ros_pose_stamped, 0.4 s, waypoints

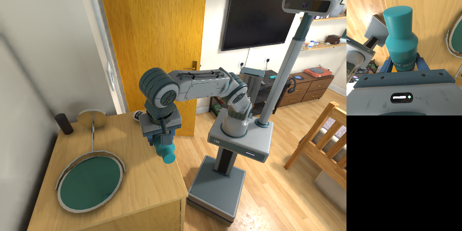R 602 -176 72, -16 -15 -98, 73 -69 -1, 57. Camera 902 44 481, -66 -38 -64, -48 88 -2
pose: {position: {x: 0.6019, y: -0.1757, z: 0.0720}, orientation: {x: 0.913, y: 0.394, z: -0.102, w: 0.037}}
gripper: {position: 0.0572}

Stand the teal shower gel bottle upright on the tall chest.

pose: {position: {x: 0.6376, y: -0.1614, z: 0.1037}, orientation: {x: 0.893, y: 0.438, z: 0.095, w: -0.043}}
gripper: {position: 0.0473}
